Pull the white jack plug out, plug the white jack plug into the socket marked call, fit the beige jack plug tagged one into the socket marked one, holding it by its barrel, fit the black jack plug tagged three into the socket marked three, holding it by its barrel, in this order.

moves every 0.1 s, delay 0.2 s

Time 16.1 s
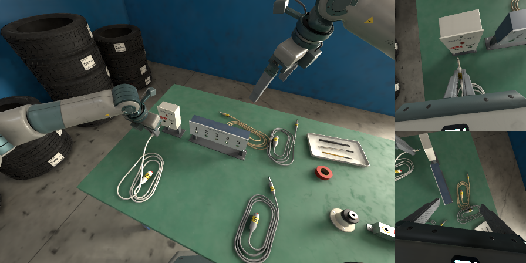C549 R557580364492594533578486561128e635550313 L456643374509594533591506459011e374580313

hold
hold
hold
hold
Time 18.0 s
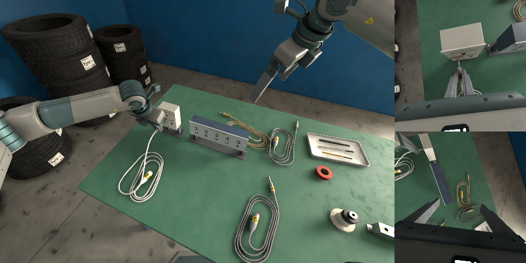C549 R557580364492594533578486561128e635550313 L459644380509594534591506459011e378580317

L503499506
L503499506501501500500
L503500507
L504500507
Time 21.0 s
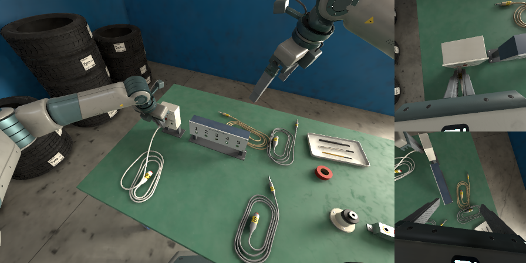C549 R556581364491594533578486561114e635550313 L461644385509594534591506459013e381581319

R494538538501493495460 L493474484500500501500
R493543544501493493460 L486460477500500502500
R494547547502493491476 L478451474499500504500
R493547549503492492500 L464451474499500505500
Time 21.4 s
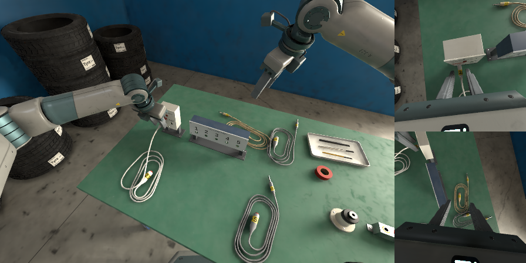C549 R555592376493594532573483566048e630556317 L459637381509594534591507459034e378577318

R493548549502491494500 L452454478499500505500
R493548549501491497500 L442460482499500501500
R492549549499491499500 L437463485500500497500
R491549548496491502500 L435466486500500494500e450481448
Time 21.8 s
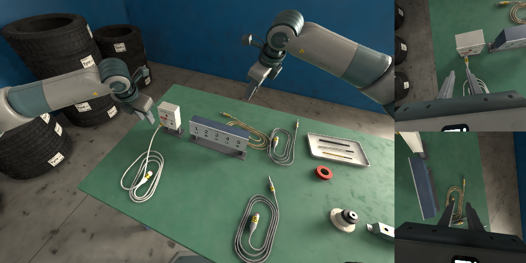C549 R553608392497595533565477573034e623563323 L446622374505594534590511459034e368569311

R490549547492491505500 L435468487e455482448
R489551544490492508500 L441471488e466483456
R489552541489492510500 L449475491500500500500
R488556537490493509500 L463482493
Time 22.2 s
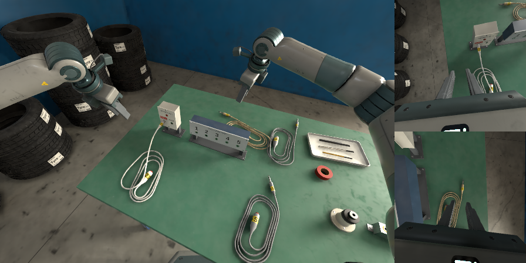C549 R550624408490597524558486580034e613570328 L425612370510593534591506459034e353563295

R488557532493494508500 L474487495
R488554523 L485492496499499501500
R491545515 L491494497
R493533507
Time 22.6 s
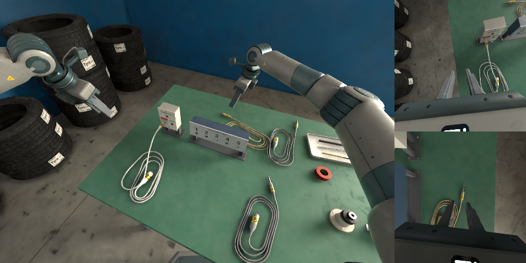C549 R546644419480597512552500585034e598578334 L415608369509594534591506459034e348561287

R496522503501500500500 L499497498500500501500
R498513501
R499508500
hold
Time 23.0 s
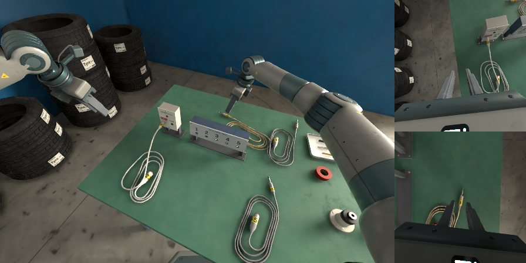C549 R544653421480597512552500585034e592582334 L413608368508594534591507459034e348560287

R500501499
L501499499
hold
hold
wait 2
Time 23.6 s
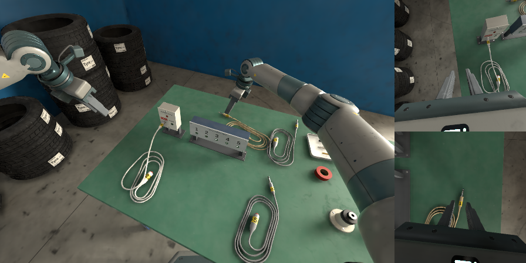C549 R544654421480597513552500585034e592582334 L413608368508594534591507459034e348560287

R503499499 L503499499
R504499499 L503499500
hold
hold
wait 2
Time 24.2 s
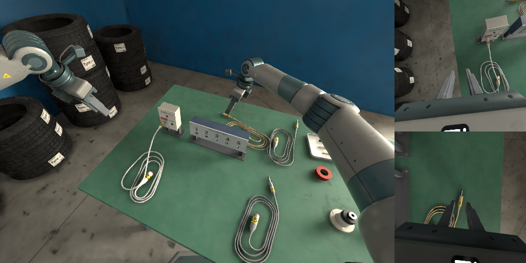C549 R544654421480597513552500585034e592582334 L414608369508594534591507459034e349561288

R499511500500501501500
R498522501500502501500
R497529501500503500500
R497526501500503500500
R498519501
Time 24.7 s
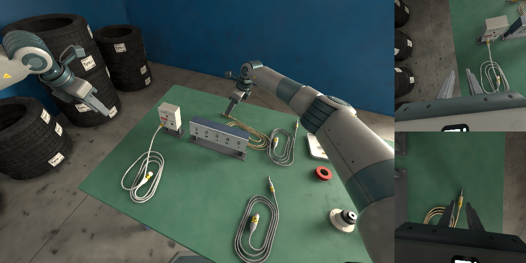C549 R544660422479597513553500585034e590585334 L414608369508594534591507459034e349561288

R499511500500502500500
R500506499 L502498498
hold
hold
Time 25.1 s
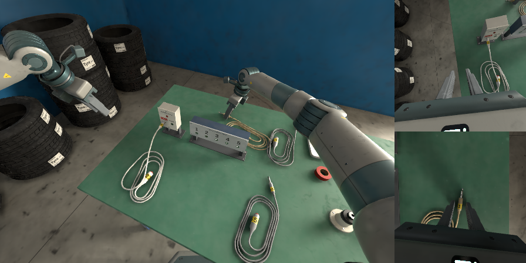C549 R543665423480597513555501583034e587587334 L414608369508594534591507459034e349561288

R501500499500500500466
hold
hold
hold
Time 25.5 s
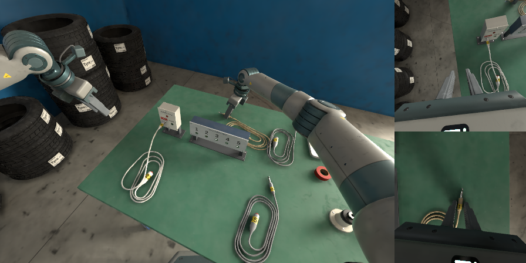C549 R543665423480597513556500583012e587587335 L414608369508594534591507459034e349561288

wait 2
R500486497
R500471497500501501500
R501452499501502500500
R500441499503502499500
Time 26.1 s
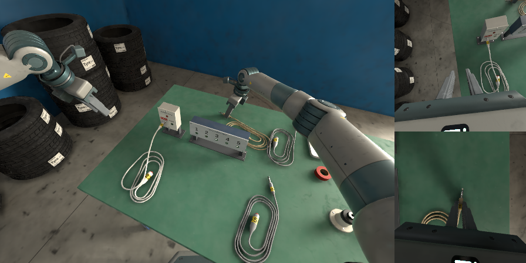C549 R543662422480597513556500583012e588586334 L414608369508594534591507459034e349560288

R497434499507503495500
R490432499512505493500
R478435496514508492500
R466440493514511494500
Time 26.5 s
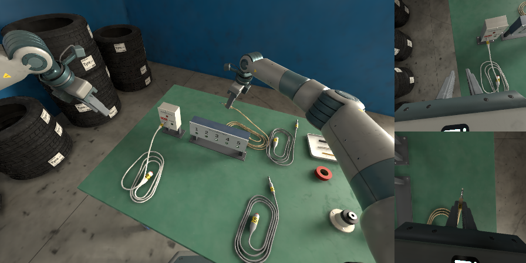C549 R542643423485597520559492581012e595577335 L414608369508594534591507459034e348560288

R453451489510513498500
R443461486505514503500
R438469483501515507500
R435473482499516509500
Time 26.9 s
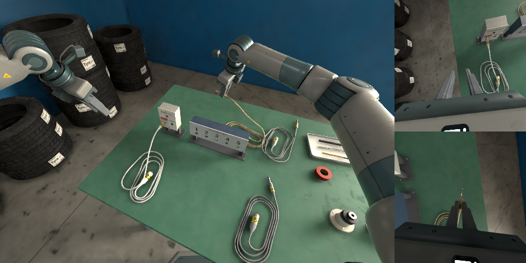C549 R529626420492594534568480570012e594570337 L414608369508594534591507459034e349561288

R435475480498516509500 L501499499
R434477477497517510500
R436479471496517510500
R438481466496518510500
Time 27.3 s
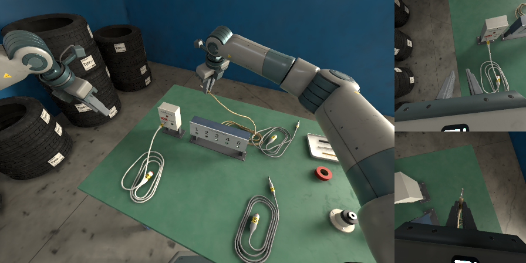C549 R507618415489593534582488557012e582567340 L414608369508594534591507459034e349561288

R442484459496518510500
R446487453495518510500
R451491447495518510500e472511501
R456495442494518510500
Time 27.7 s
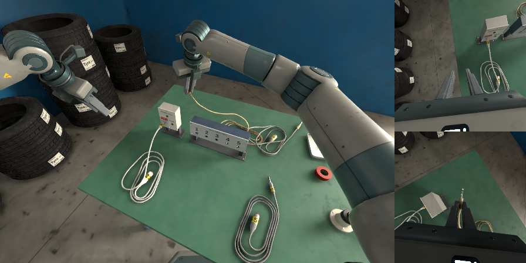C549 R487612403486593533592500539012e571567342 L414608369508594534591507459034e349561288

R462500438494518509500
R466504436494518509500
R470511434494518508500
R474518434493517508500
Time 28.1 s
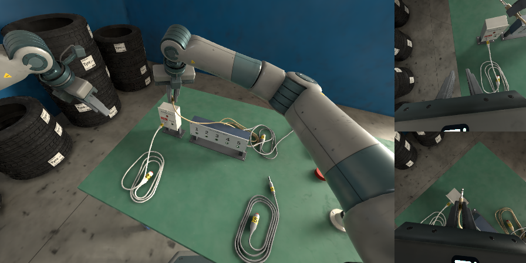C549 R473612384482593531597512519012e564572342 L414608369508594534591507459034e349561288

R481527436493517507500
R487534438493517507500
R495540441493517507500
R503543444494517507500
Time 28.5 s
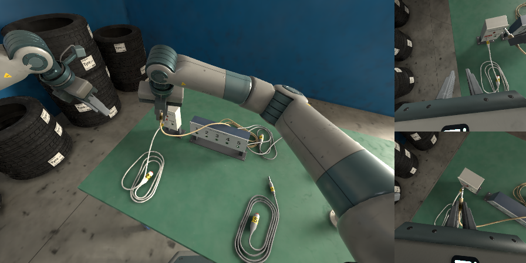C549 R466619363480594528598521499012e560582339 L414608369508594534591507459034e349561288

R515539452494517506500e515534488
R527532460495517504500e525523491
R541521473496516503500e535515492
R551513485497515501500e544503495
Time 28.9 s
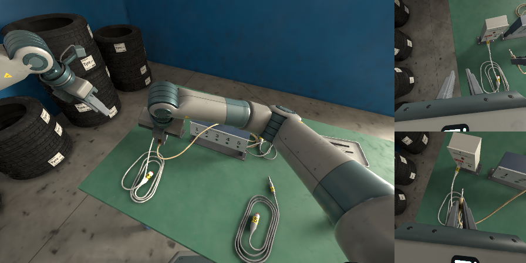C549 R469632347478594527594528479012e564594335 L414608369508594534591507459034e349561288

R553510496499514499500e544493498
R549512506501512497500e540490499
R538518515502508497500e531497496
R528522523502505497500e524501495
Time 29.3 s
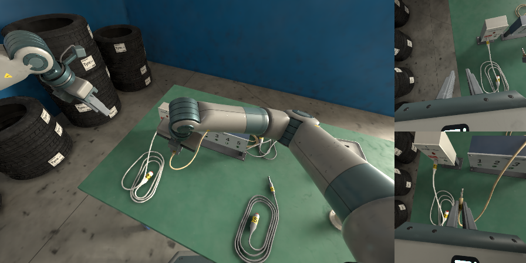C549 R484637344482594529589528464012e577595334 L414608369508594534591507459034e349561288

R520519527
R515512527501501498500
R512506521
R508501514501500499500
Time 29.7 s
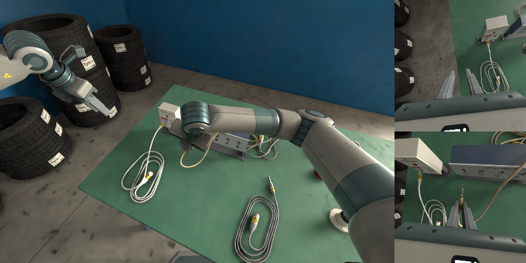C549 R492644353487594530588525460012e585595333 L414608369508594534591507459034e349561288

R506499508
R504499505
R502499502501500500500
hold
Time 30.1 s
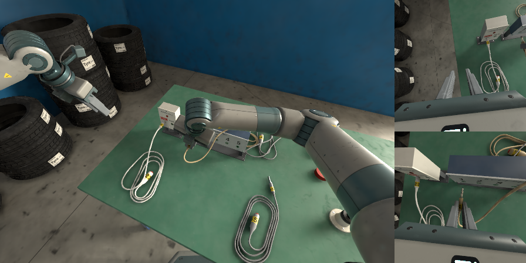C549 R494644357488594531589525461012e586594333 L414608369508594534591507459034e349561288

R501499499
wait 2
R501499500
R501500502500501500500
R502500504
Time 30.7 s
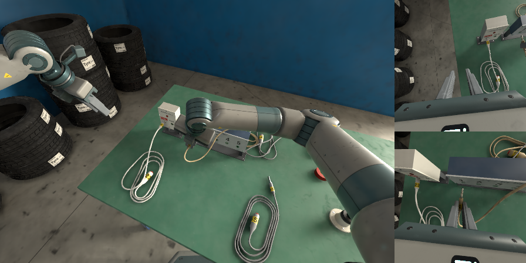C549 R494644357488594532589525461012e586594332 L414608369508594534591507459034e349561288

R502500505
R503499506
R504499506
R504499506
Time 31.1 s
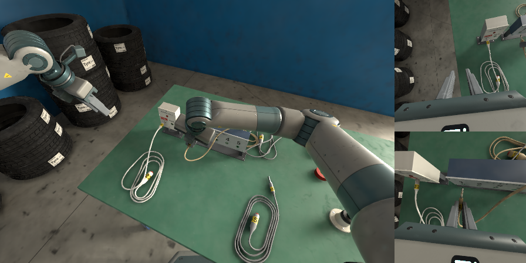C549 R494644359488594532588525460012e586594332 L414608369508594534591507459034e349561288

R504499506
R504499506
R504499505
R504499505
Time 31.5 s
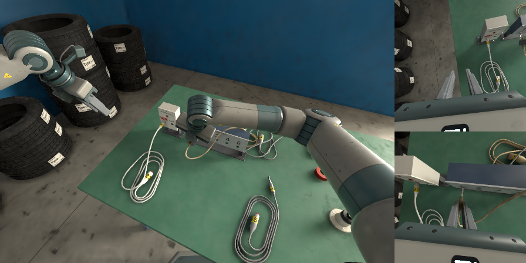C549 R495644361488594532588525460012e587593332 L414608369508594534591507459034e349561288

R504499506
R504499506
R504499506501500500500
R504499506
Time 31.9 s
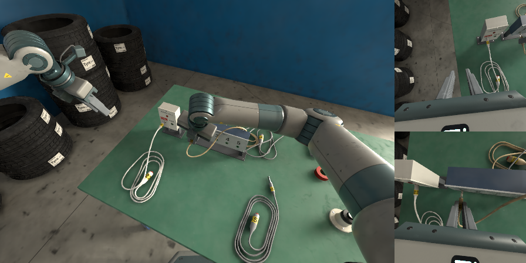C549 R496644363488594532588525460012e588593332 L414608369508594534591507459034e349561288

R504499507
R505499508
R504500508502501500500
R504500508
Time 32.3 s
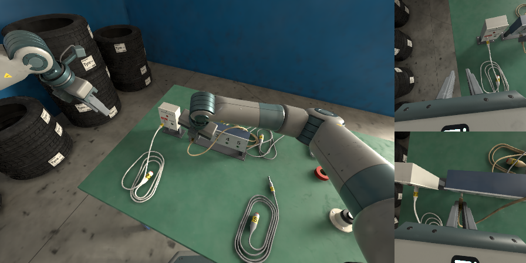C549 R497644365488594532588525460012e589593332 L414608369508594534591507459034e349561288

R505500509
R506500511
R506500513
R507500514503501499500
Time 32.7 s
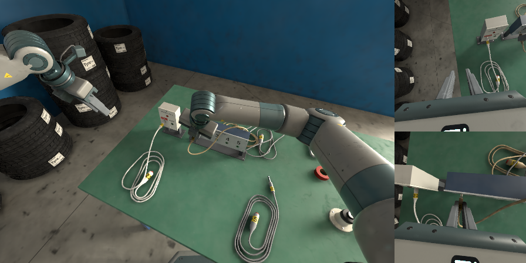C549 R498645366488594532588525460012e589593333 L414608369508594534591507459034e349561289

R507500513
R506500511
R505500510
hold
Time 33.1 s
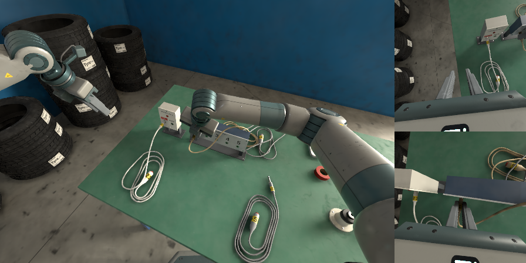C549 R499644369488594532588525460012e590592333 L414608369508594534591507459034e349561289

hold
hold
R502499503501501500500
R501499498500500500500
R500499496
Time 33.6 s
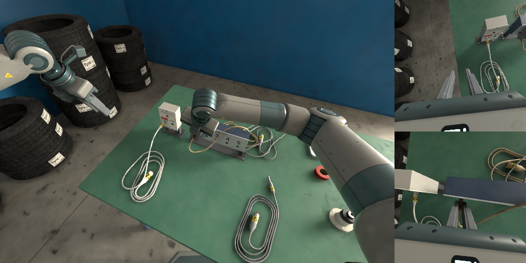C549 R499645369488594532588525460012e590592333 L414608370508594534591507459034e349561289

hold
hold
hold
hold
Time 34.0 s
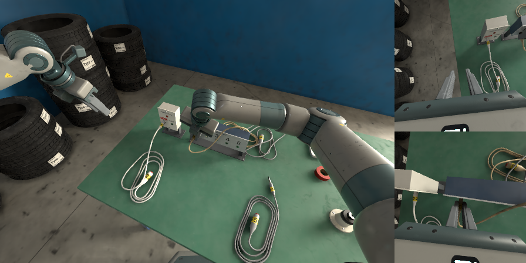C549 R498644367488594532588525460012e590592332 L414608369508594533591507459034e349561288

hold
hold
R501499499
hold
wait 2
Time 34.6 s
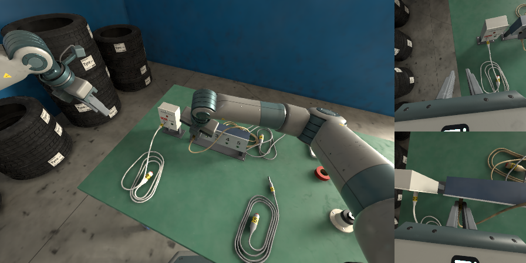C549 R498644368488594532588525460012e590592332 L414608369508594534591507459034e349561288

R501499499
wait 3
R501499499500500500513
hold
hold
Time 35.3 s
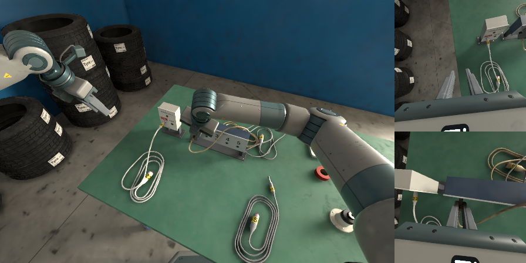C549 R499644368488594532588525460012e590592332 L414608369508594534591507459034e349561288

hold
R501497499
R500491497499500498500
R500485495498500496500
R503479494497500494500
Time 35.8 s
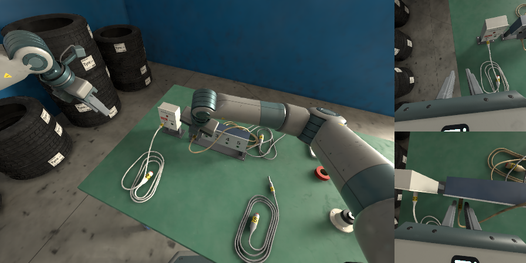C549 R499644368489594532589524460025e589592332 L414608369508594534591507459034e349561288

R508479493496500493500
R516482492496500491500
R523490490495500490500
R529501489495500490500e505482504
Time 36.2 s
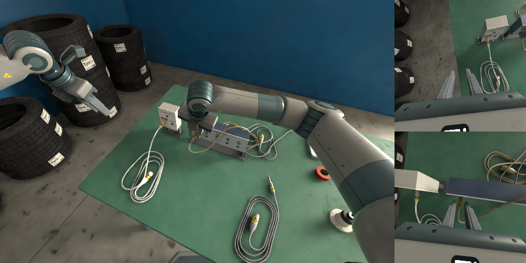C549 R500638366496596528590516460025e586587335 L414608369508594534591507459034e349561288

R531510488496500491500e511483502
R532517487497500492500e515489499
R533519485497500494500
R537517482498500496500
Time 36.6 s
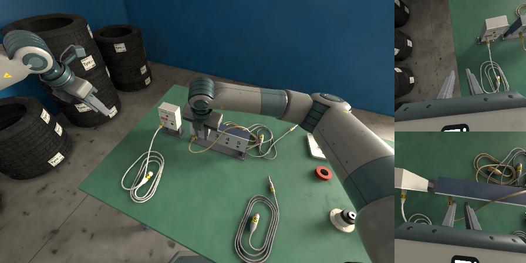C549 R509639362506597524591504459025e589581336 L414608369508594534591507459034e349560288

R541512479
R547507475500500499500
R552503472501500499500
R554501470502499498500
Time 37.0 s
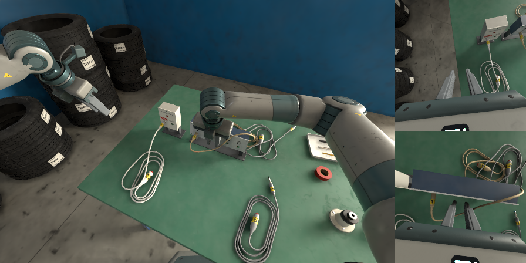C549 R522644356509597522591501459024e600583331 L414608369508594534591507459034e349561288

R554500469503498498500
R553500468503498498500e550495472
R551500469502497499500
R548499471502497499500
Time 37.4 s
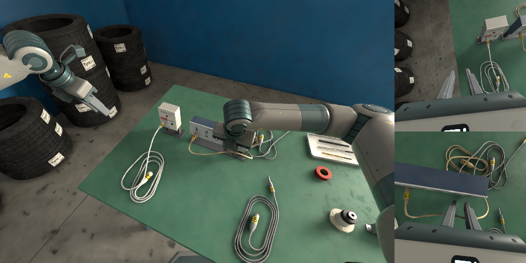C549 R539645347510596526592501461025e616583323 L414608369508594534591507459034e349561288

R543497474502497499500
R535492479501497499500
R526485486
R518475496500498499500
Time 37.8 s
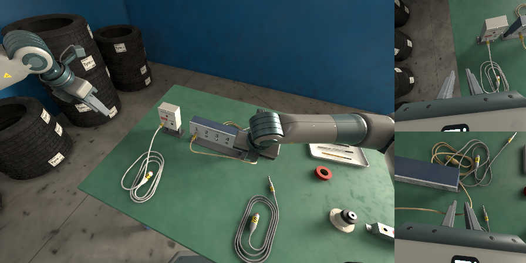C549 R553644338510595529593501464024e631581313 L414608369508594534591507459034e348561288

R512467506500498499500
R512464517499498500500e509471498
R517467527499498500500
R525477537498498501500
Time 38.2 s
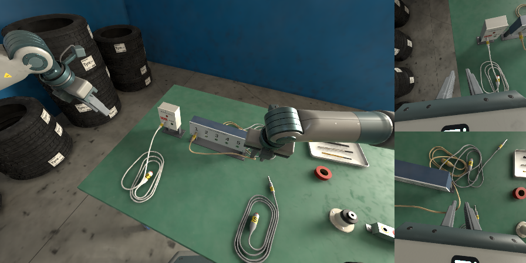C549 R558635339510595529594500466025e635575310 L414608369508594534591507459034e349561288

R531490544498498501525
R536501549497498501500
R538509552497498501500
R538518551
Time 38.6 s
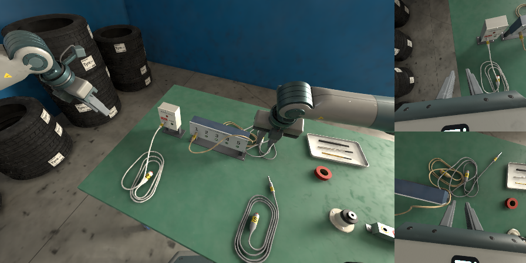C549 R567630353509596526595500468050e641569306 L414608369508594534591507459034e348561288

R535526549498499501500
R529535542
R522540533e496512502
R514539522500499500500e495512503
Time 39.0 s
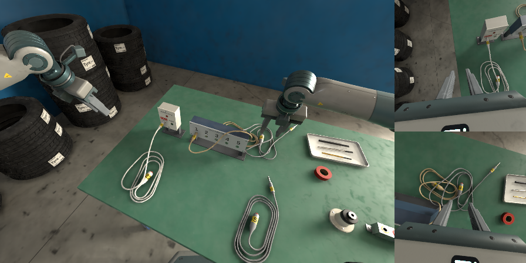C549 R578638369507597523595500470050e642571303 L414608369508594534591507459034e348561288

R508532513e495511503
R503523506e496510502
R501515503e496509502
hold
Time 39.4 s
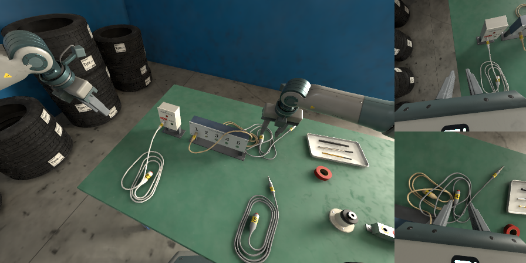C549 R582649375507597522596500471050e641574304 L414608369508594534591507459034e348561288

hold
hold
hold
hold
